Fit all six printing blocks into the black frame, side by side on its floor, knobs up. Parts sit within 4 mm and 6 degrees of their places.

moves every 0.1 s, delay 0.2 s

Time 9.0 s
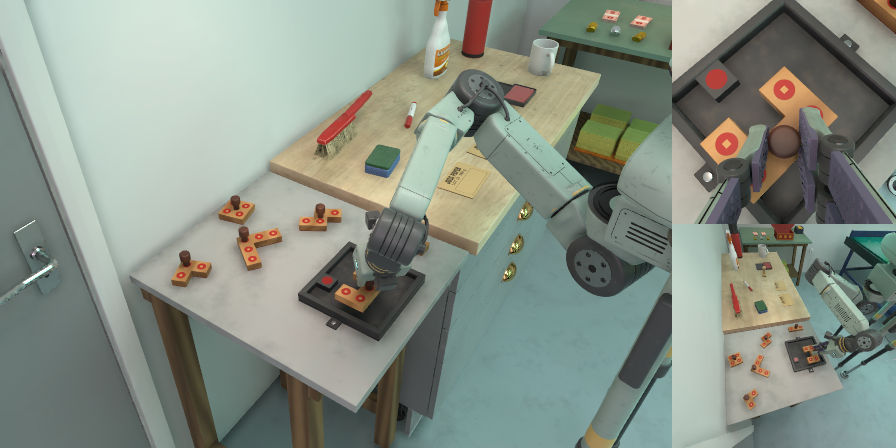C540 R513687442490586551598500520021e559623491

R500509500
R500510500
R500510500
R500509500
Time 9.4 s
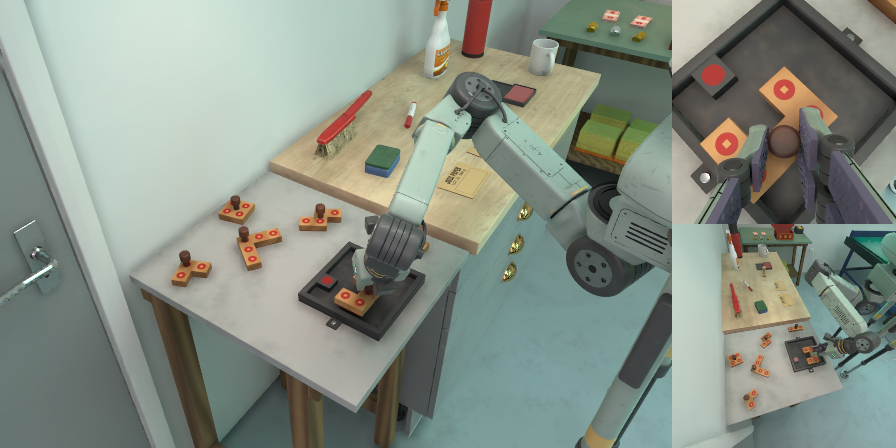C540 R513690441491586551598499519021e558624491

R500506500
R500503500
hold
R500501500
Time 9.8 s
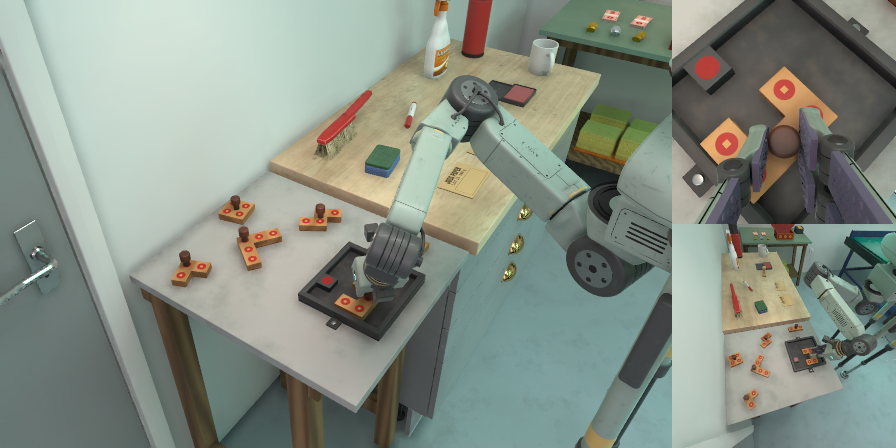C540 R513693441491586551598499519021e557626491

hold
hold
R500501500499500500513
hold
hold
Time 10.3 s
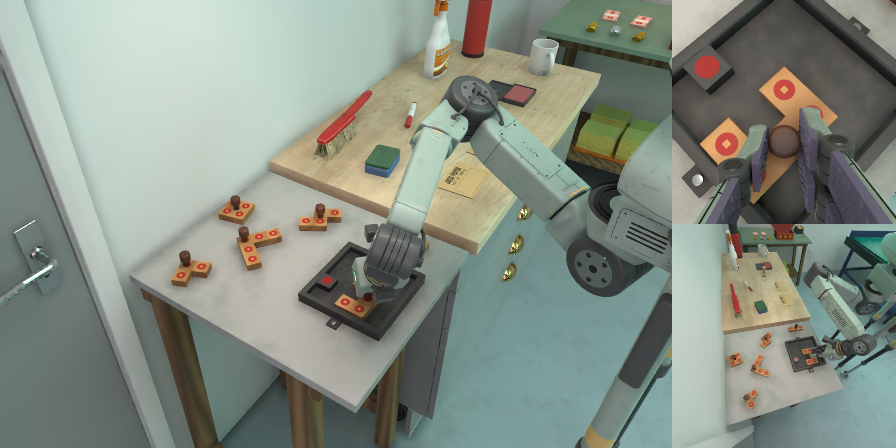C540 R513694441490586551598500519021e557626491

hold
hold
hold
R500492500
R500479500
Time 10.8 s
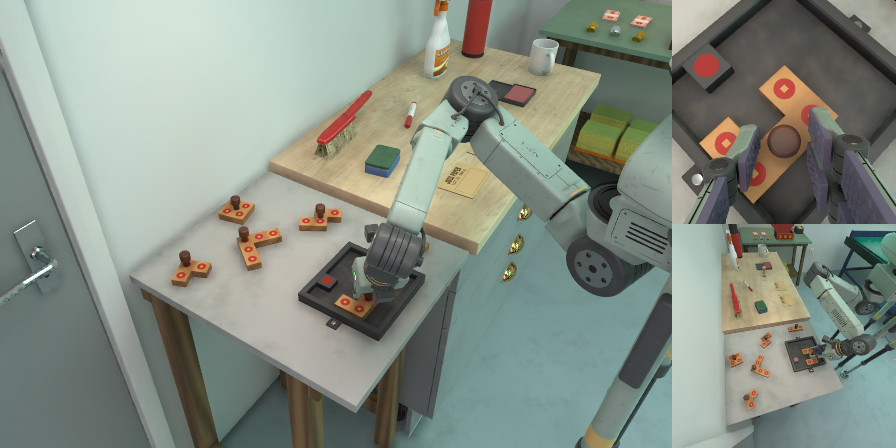C540 R513694441490586550598500519034e557626491

R496472501501498500500
R490473503501495500500
R477480507501491500505
R461490512501486500500e500505503
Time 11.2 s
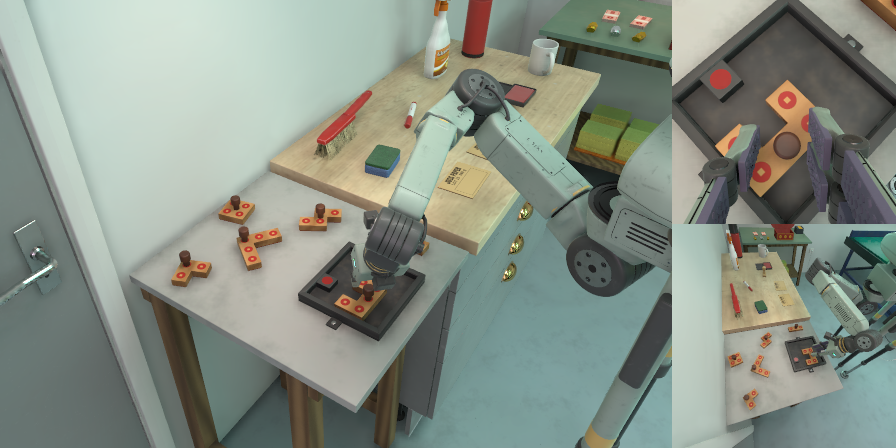C540 R511685442489586551598500521034e559622491

R449498516502481501500e498511505
R442501518502477501500
R440500518502476502500
R440500518502476502500
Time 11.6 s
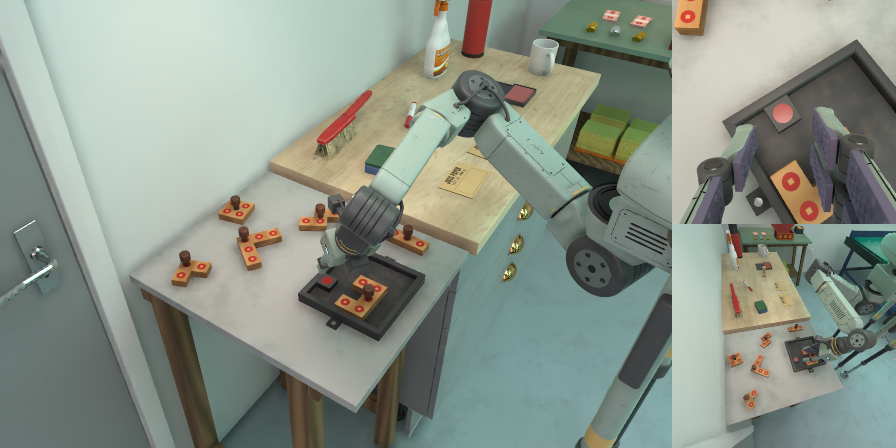C540 R493681447478585548590499543039e559623491

R440500518502476502500
R439500518501476503500
R439500517501476503500
R439501518501476503500
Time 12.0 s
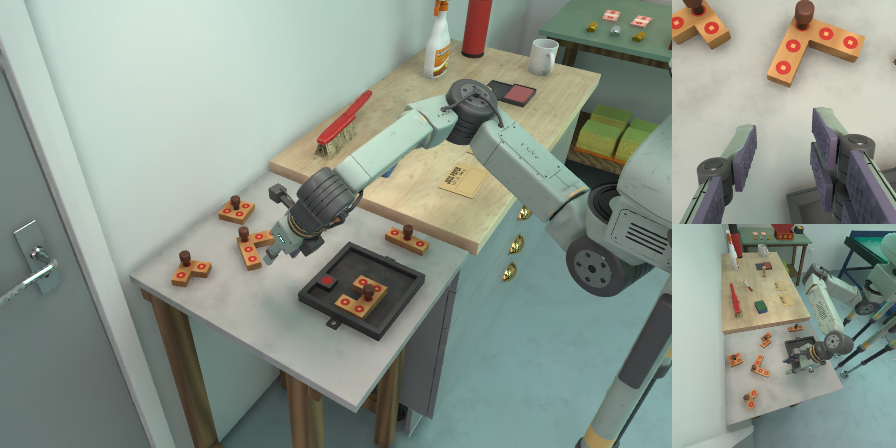C540 R467681455461583539570499571039e557628493

R441503517501476503500
R440505517501476504500
R446507515501478504500
R456509513501482503500
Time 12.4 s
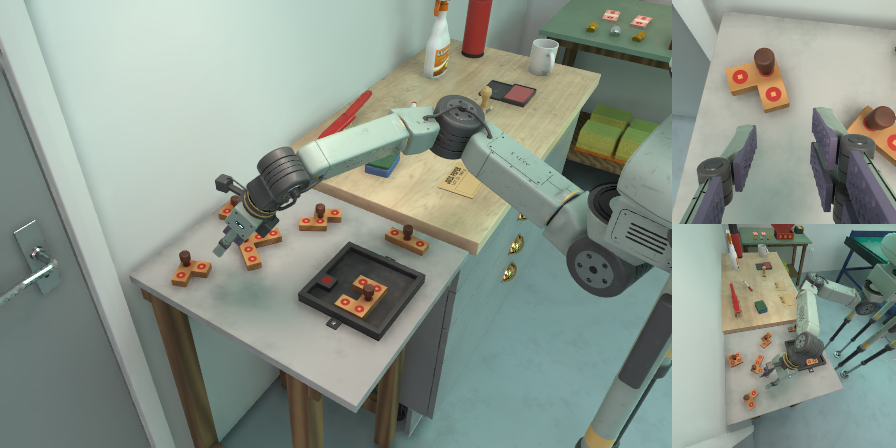C540 R441681463448582524541500591039e553636492

R471507508500488502500
R484505504500494502500
R493503501500497501500
R497501501500499501500
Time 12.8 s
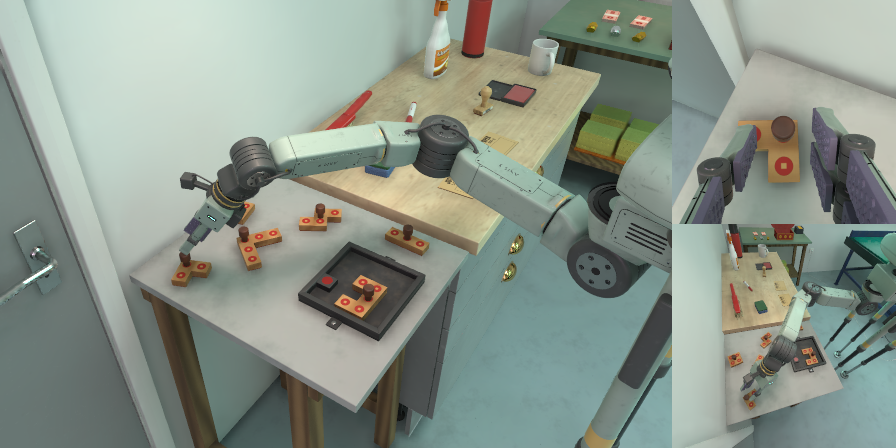C540 R425684468442580512520500598039e547644488

R499500500
hold
hold
R500505500
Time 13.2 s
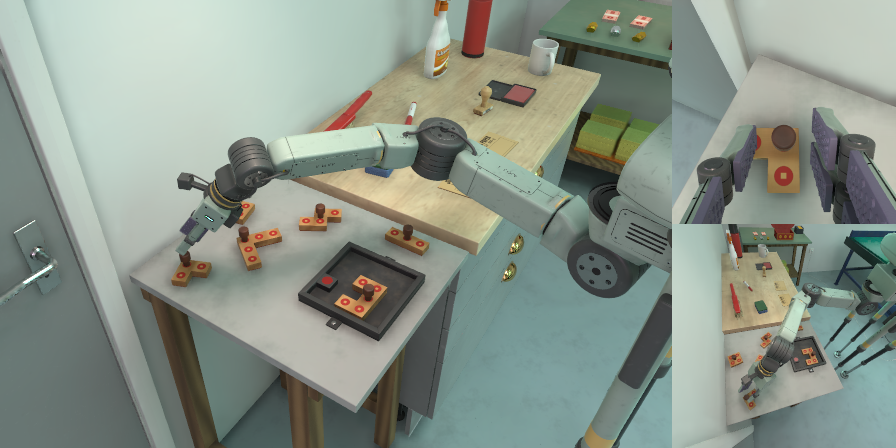C540 R424685468441580511518500598039e546645488

R498510500
R496516501
R495519501
R496518501
R496515500500499500461
